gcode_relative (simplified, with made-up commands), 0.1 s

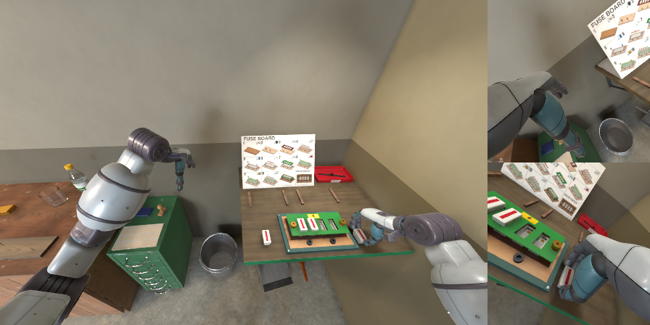R 534 -451 45, -1 0 -100, 99 13 -1, 49, tips 21 23 153, 33 93 155, 9 93 154. L 649 298 211, 0 0 -100, -100 0 0, 119, tips 21 13 152, 30 -130 154, 6 -130 154. Base. Camera 139 7 684, 79 6 -61, 8 -100 0

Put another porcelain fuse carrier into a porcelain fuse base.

T1 G91 G1 X0.0 Y0.0 Z5.6 A0.0 B0.0 C0.0 S33.2
T1 M100 (thumb) 0.0 1.2 -0.1
T1 M100 (index) 0.0 -1.5 0.0
T1 M100 (middle) -0.4 -1.5 -0.1
